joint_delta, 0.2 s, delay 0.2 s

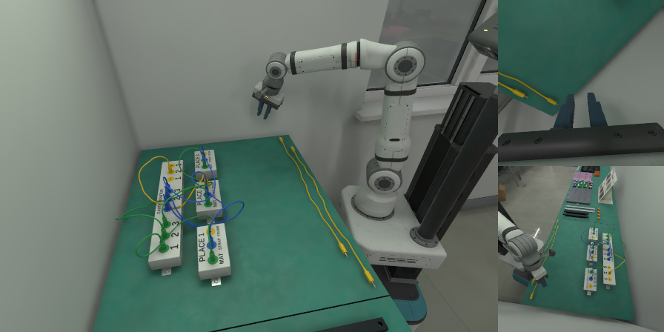R joints 13 2 100 -15 62 -76, 521 -163 969, 23 -29 -93, 89 -33 32, 20. Torso joints 247. Base. Camera 471 822 1424, 9 -81 -59, -99 -10 -1

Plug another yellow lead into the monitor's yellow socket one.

R524461611370439424500
